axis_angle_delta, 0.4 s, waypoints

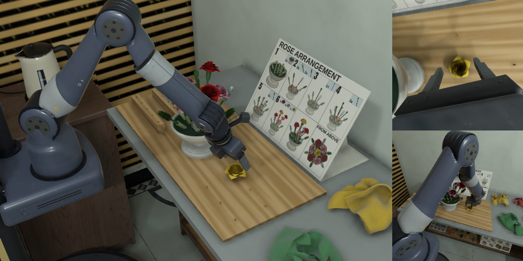R 525 -234 895, 41 9 -91, 22 -98 0, 76. Base. Camera -77 -1223 1841, 35 73 -58, 88 -47 -6

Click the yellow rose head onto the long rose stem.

position: -0.1 -0.1 -3.9; rotation: 0.77 -0.11 -0.63 0.3
base: 0.0 0.0 0.0
